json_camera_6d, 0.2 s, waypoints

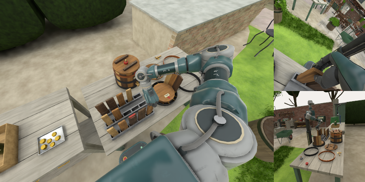R 101 77 661, 1 52 85, 53 72 -45, 9, tips 15 33 124, 25 56 125, 7 57 125, -10 40 60, -21 40 54. Base. Head -31 58. Camera 836, 0 -53 -85
{"arm": {"position": [0.101, 0.077, 0.661], "rotation": [0.850, -0.453, 0.271, 0.527, 0.721, -0.449], "gripper": 0.009, "thumb": [0.015, 0.033, 0.124], "index": [0.025, 0.056, 0.125], "middle": [0.007, 0.057, 0.125], "ring": [-0.010, 0.040, 0.060], "little": [-0.021, 0.040, 0.054]}, "base": [0.000, 0.000, 0.000], "head": [-0.548, 1.008]}

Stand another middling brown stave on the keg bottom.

{"arm": {"position": [0.109, 0.059, 0.641], "rotation": [0.840, -0.465, 0.279, 0.542, 0.713, -0.445], "gripper": 0.000, "thumb": [0.018, 0.057, 0.114], "index": [0.022, 0.044, 0.121], "middle": [0.006, 0.046, 0.119], "ring": [-0.010, 0.041, 0.057], "little": [-0.021, 0.041, 0.052]}, "base": [0.000, 0.000, 0.000], "head": [-0.548, 1.008]}
